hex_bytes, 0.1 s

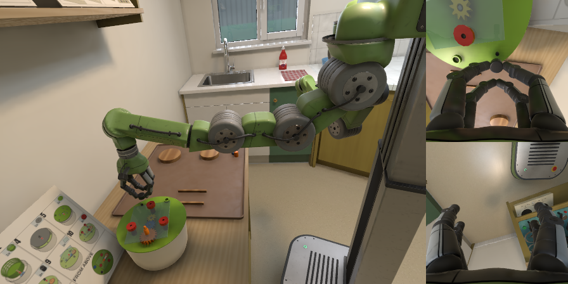R 422 612 1130, 0 100 0, -46 0 -89, 126, tips 18 -74 147, 18 74 147, -18 74 147, -18 -74 147. L -299 491 587, 0 100 1, -100 0 4, 18, tips 18 16 147, 18 -18 146, -18 -6 146, -18 5 146. Base. Camera 647, -6 49 87, 99 12 0

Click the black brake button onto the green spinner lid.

800800800800800800000800800800800800800800800800800800800818805806800800800F89800800800800800800800800800800800800800800800
